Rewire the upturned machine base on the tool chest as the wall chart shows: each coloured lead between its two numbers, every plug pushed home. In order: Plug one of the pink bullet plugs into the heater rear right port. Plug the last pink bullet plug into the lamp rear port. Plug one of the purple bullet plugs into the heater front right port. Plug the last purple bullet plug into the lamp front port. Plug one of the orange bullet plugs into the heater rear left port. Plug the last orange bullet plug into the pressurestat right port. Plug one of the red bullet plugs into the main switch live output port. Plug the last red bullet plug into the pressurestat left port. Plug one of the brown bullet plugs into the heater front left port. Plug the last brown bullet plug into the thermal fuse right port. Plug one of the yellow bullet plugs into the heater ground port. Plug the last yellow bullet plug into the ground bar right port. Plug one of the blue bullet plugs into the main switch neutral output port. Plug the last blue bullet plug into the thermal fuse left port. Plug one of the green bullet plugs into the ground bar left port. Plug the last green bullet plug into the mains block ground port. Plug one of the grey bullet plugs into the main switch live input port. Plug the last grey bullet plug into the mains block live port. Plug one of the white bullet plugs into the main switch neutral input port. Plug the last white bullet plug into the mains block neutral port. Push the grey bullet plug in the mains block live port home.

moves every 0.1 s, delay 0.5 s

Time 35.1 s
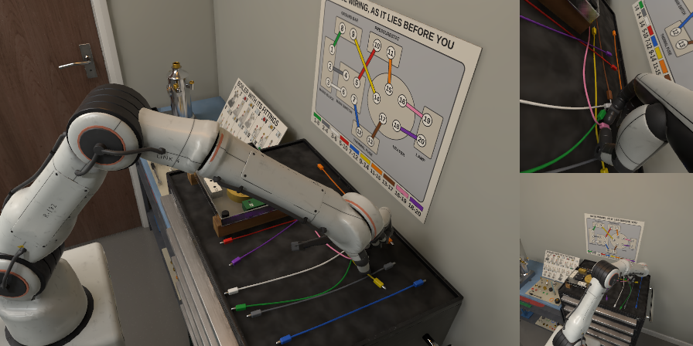C537 R560685413534594499512496599000t524551654i526581656m509561603r486557592l470555583e446577380

R499485499t499501500i500498500m500501496r500501496l500501497
R499484500m500502498r499502498l500501498
R499487500t500502499i500498499m500502500l500501500
R499494500t500503499i500497499m500501502r500501501l500500501
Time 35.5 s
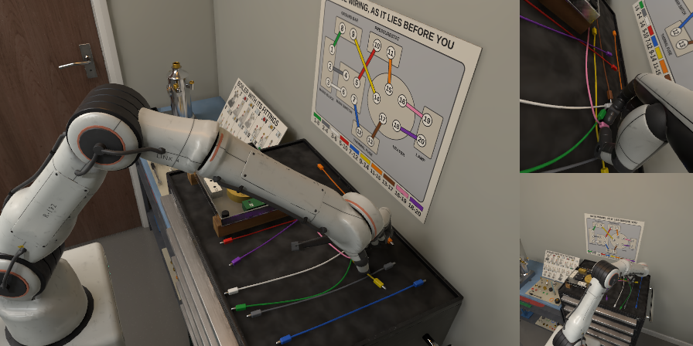C537 R560685413534594499512497599000t525552654i526580656m509561597r486557587l470556578e446577380

hold
hold
R489497497500503500500
R477494494500505500500
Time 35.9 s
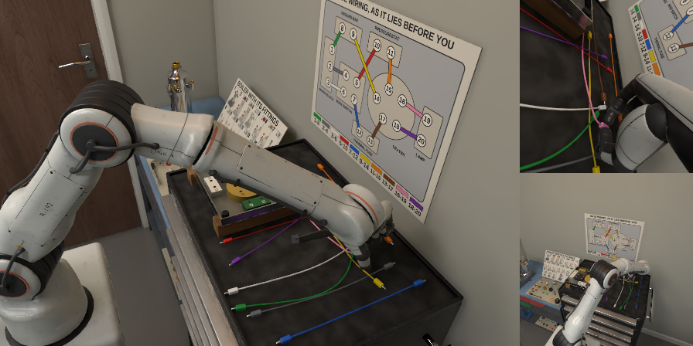C537 R560679413534594499512496599000t524552654i526580657m509562592r486558582l470558575e444576379

R470492493500506499500i501496498
R468494497500506500500t500504498m500500499r500500499
R465497503500505501500i501495497m500500498r499501498l501501498
R462499509500505501500t501505498i501494497m500501497r499501497
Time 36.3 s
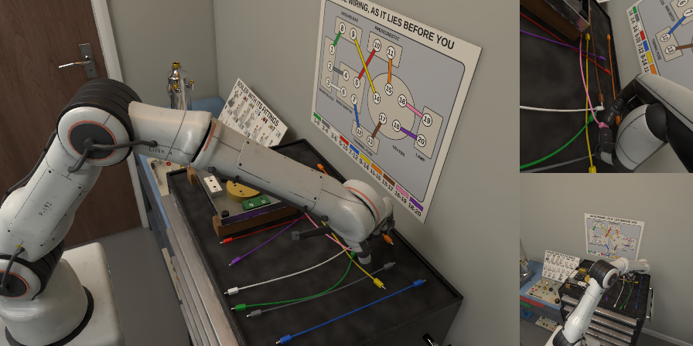C537 R560678413534594499512497599000t525552655i526580657m509563594r486559583l469558575e444575380

R463502515499505500500t501506497m500501497l500501498
R465504519499506500500t501507497i501494497r500501498
R468505519500506501500m500500498l500500499
R472507517500505501500i501494497
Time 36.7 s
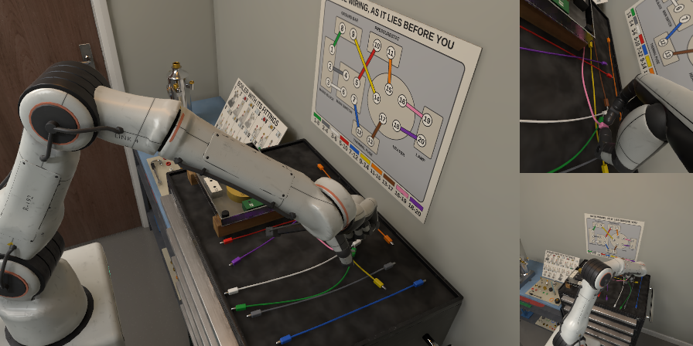C537 R548675410534594496521496598000t524552655i526580657m509563594r486559583l469558575e432568379

R479512513500505500500r500501499
R486515509500505500500
R492515504
R497512501
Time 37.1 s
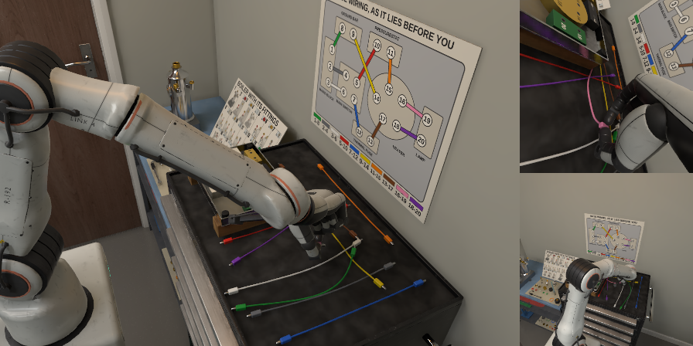C537 R533676416534594493529496596000t525552654i526579656m509564590r485560581l469559573e417562381

R499507499t500506498i501495498
Rt500503499i501497499
R499501500t500501500i500499500
Rt500499500i500501500
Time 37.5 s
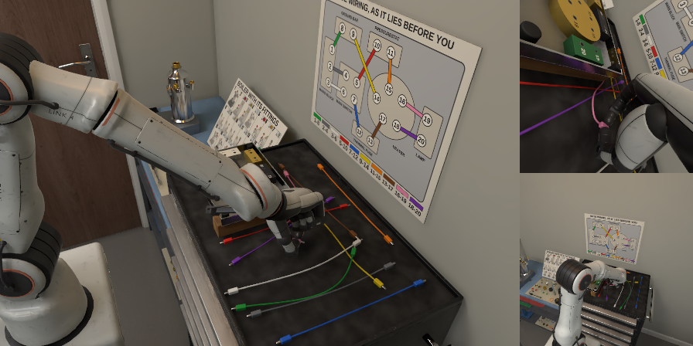C537 R524681422533594490536497593000t525552654i526579656m509564589r486561580l469559573e411560383

Rt500498500
Rt500498500i500502500
Rt500497500i499503500
R500501499t500496500i499504500
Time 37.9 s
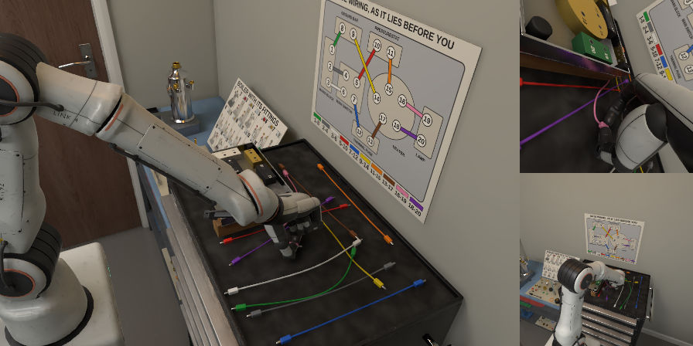C537 R523685422533594490538497593000t525552655i526579656m509564589r486561580l469559572e412561383

Rt500496500i499504500
Rt500496501i499504501
Rt501497501
R499499500t501495501i499506501m500499503r500499502l500499502
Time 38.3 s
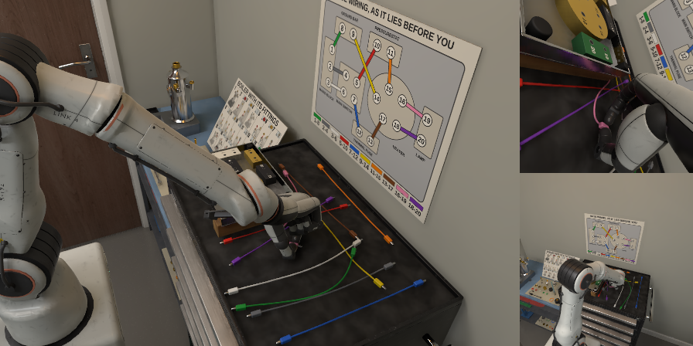C537 R523685423533594490538496593000t525551654i526580656m509564589r486561580l469559572e412561383

R499495500t500494501i499506501m500499508r500500505l500500504
R499489499t500495501m500497510r500497508l501498504
R500483497t499500500i500499500m499499510r500499504l501498507
R499481495t499503500m499500508r500496506l501499505
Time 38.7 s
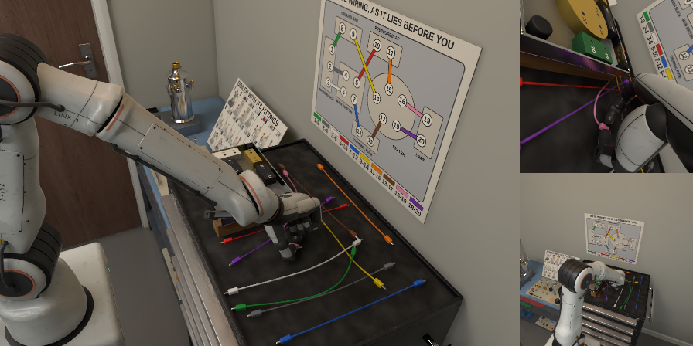C537 R523685423533594490538496593004t525548654i525584656m509564589r486561580l469559572e413561383

R499487496r500497505l500500504
Rt500502500m500500503r500498505l501500502
Rm500500502r500500503l501500502
Rr500501502
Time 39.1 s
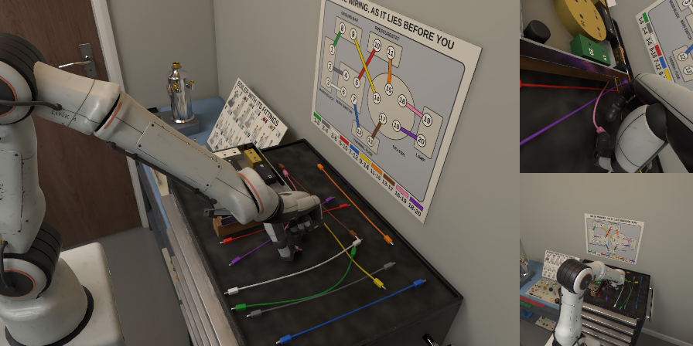C537 R522683423533594490537497593012t525542655i525590657m509562596r486560585l468558576e411560383

Rr500501502l500499502
hold
hold
hold
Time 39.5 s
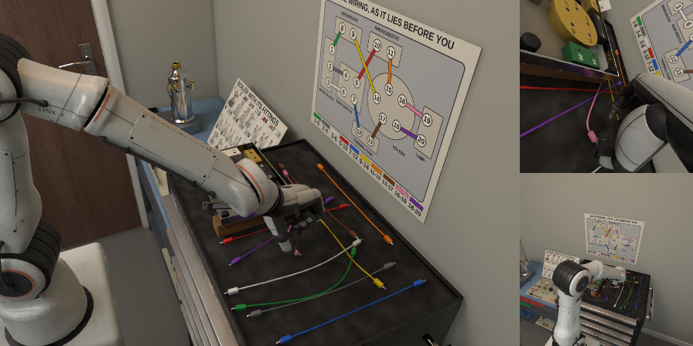C537 R522678421533594490537496593009t524545655i525589657m509561604r486556591l469557582e408560382

hold
R495501499501510502500
R492502498502520503500
R493501499502520503500
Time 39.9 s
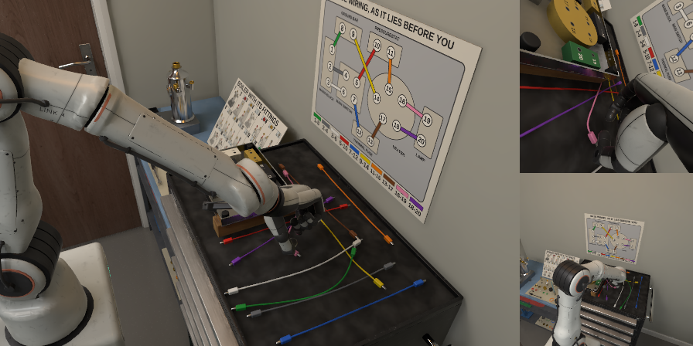C537 R522678421533594490538497593008t524545655i525589657m509561605r486557594l469556584e408560382

R497500499502517503500
R499500499502516502500
R499499499501514502500
R499499500501513501500
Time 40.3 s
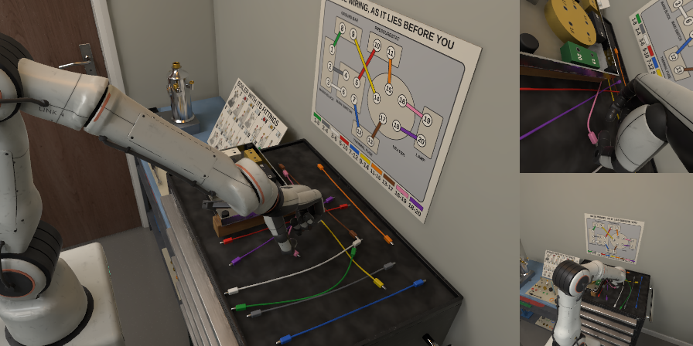C537 R522678421531594489543497590008t524545655i525589657m509561605r486557594l469556584e407559382

R500499500501512501500
R499500500502511501500
R499499499502510501500
R499499499501509501500
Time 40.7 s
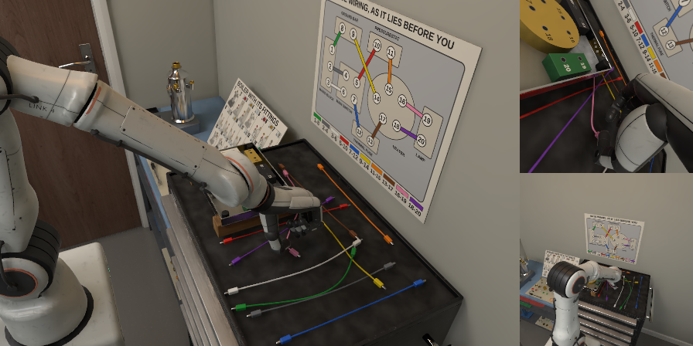C537 R520679420523596485567496575008t524545655i525589657m509561605r486557594l469556584e403559383

R499500499501510501500
R499500499502510501500
R499500499502510501500
R499499499502512501500
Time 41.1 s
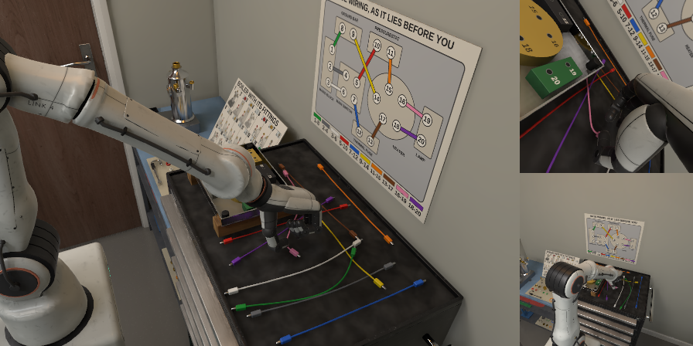C537 R519679420517597483579496561008t524545655i525589657m509561605r486557594l469556584e403559383

R499499499502514501500
R500499499502515500500
R500499499502517500500
R499499499504522501500
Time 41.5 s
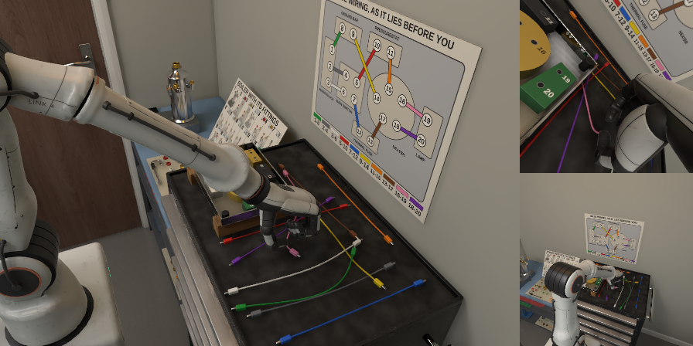C537 R519679420513598484587497548008t524545655i525589657m509561605r486557594l469556584e402559384

R499499499505526501500
R498500499505531500500
R498500499506535499500
R498500499507538498500
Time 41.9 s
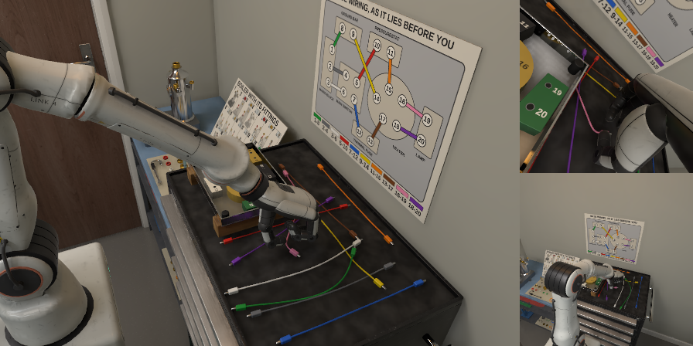C537 R518679420508599485595496530008t524545655i525589657m509561605r486557594l469556584e402559384

R497501499506540497500
R497501500506541496500
R497501501505541495500
R497501501504540495500
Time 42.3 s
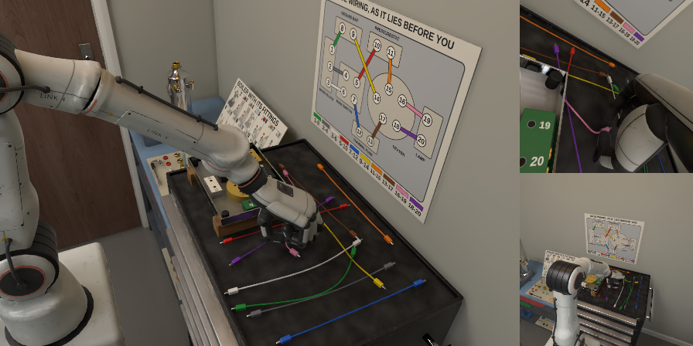C537 R518679420503599490600497497008t524545655i525589657m509561605r486557594l469556584e405559386

R497502501503540495500
R497502501503540494500
R497502501502540494500
R497502501500540494500
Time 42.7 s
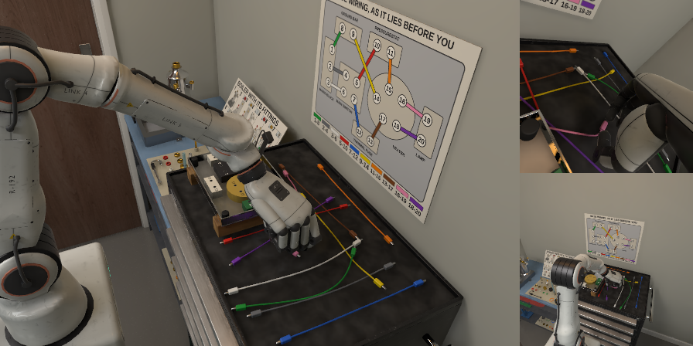C537 R517679420506600500576496435008t524545655i525589657m509561605r486557594l469556584e411561392

R497502502499540493500
R498502502498540493500
R498502502498538494500
R497503501498532496500
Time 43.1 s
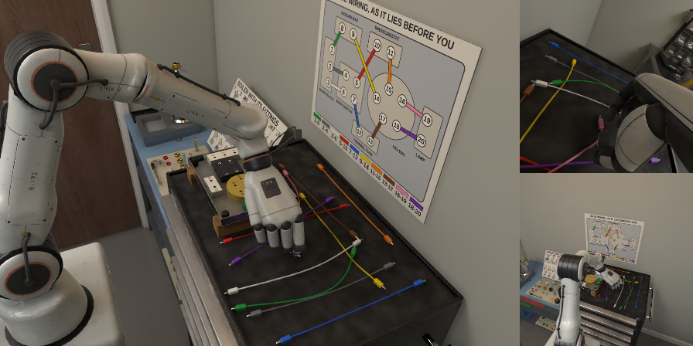C537 R517679421515599501532496405008t524545655i525589657m509561605r486557594l469556584e420566400

R493504499498525497500
R493504499499516498500
R495502499500506500500
hold
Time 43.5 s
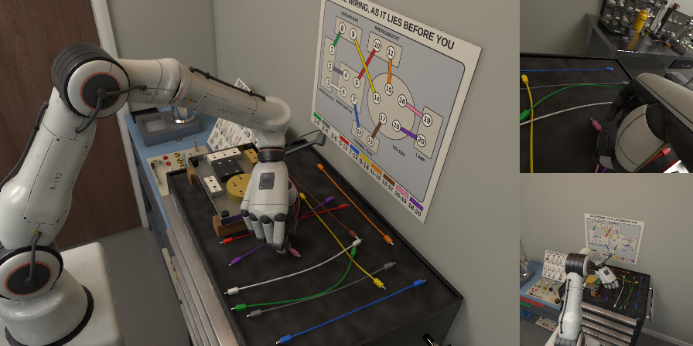C537 R517679421525596489471496404008t524545655i525589657m509561605r486557594l469556584e433574409

hold
R500499500
hold
hold
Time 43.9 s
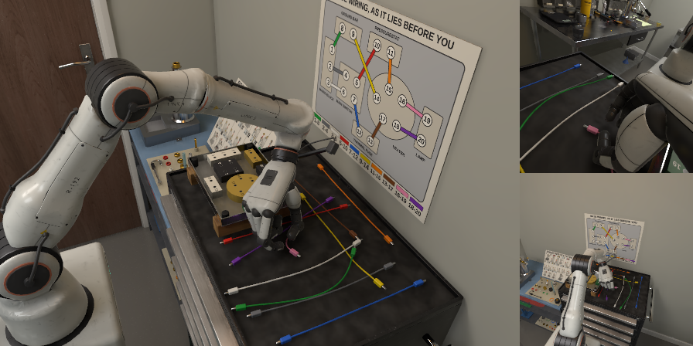C537 R515681420523594473431496428008t524545655i525589657m509561605r486557594l469556584e441581413

R506504494500502500500l501500500
R513509490t500502499i500497499m500501499r500500499l501500499
R511511491t500502500i500497500m500501501r499500500l501500500
R505510495t500501499i500498499m500501500r500500499
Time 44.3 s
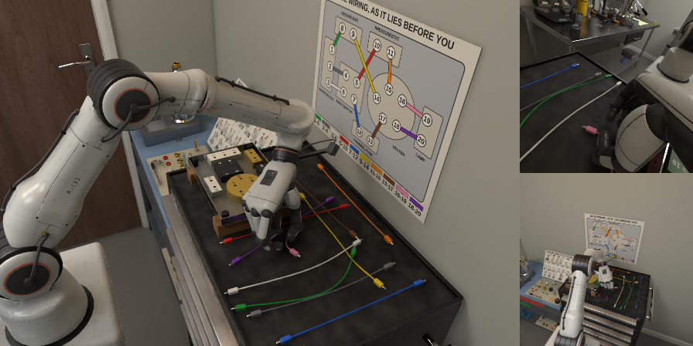C537 R515681421522594473430496428008t524545655i525589657m509561605r486557594l469556584e441581413

R500508498t500503499i500497499m500500498r500500498l500500499
R499506499t500499500i500499500m500500501r500500501l500500501
R499505499t500501500i500497499m500500499r500500499l500500499
Rt500502500i501496498m500500496r500501496l501501497
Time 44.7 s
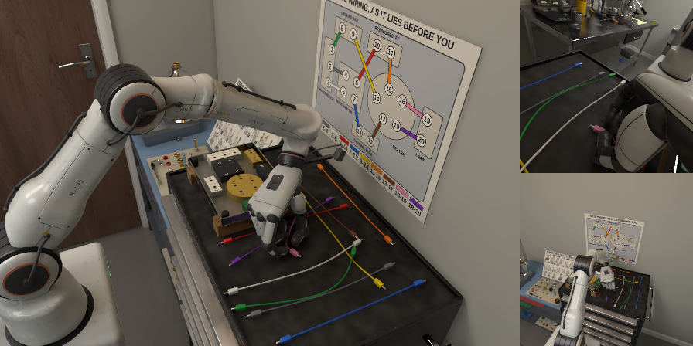C537 R518684418521594473429496430007t524546654i525588657m509562604r486557594l470556584e444583413

R499504499500501501500t500504500i501495498r500500496
R498503498m500500495r500500496l501501496
R498499497i500498500m500500496r500500496l501501497
R498495497t499502501i500498500m500500496r500501496l501501497
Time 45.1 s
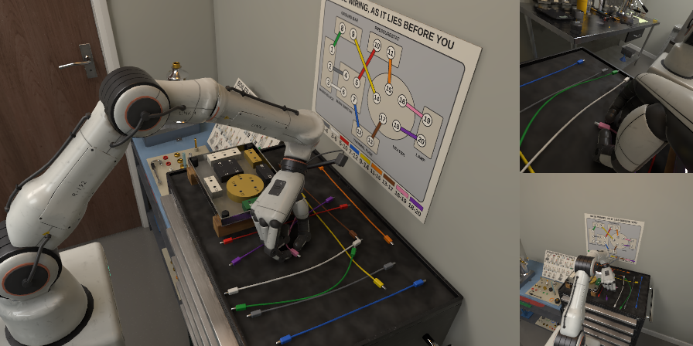C537 R519686418522594473429497430004t525548653i525586656m509561604r486557593l470556584e445585413

R499491498t499503500i500498500m500500496r500501496l500501497
R499487499t499502500i500499500m500500496r500501496l500501497
R499485500t500500501i500500501m500501496l500501497
R499484500i500499501m500501499r499502498l500500499
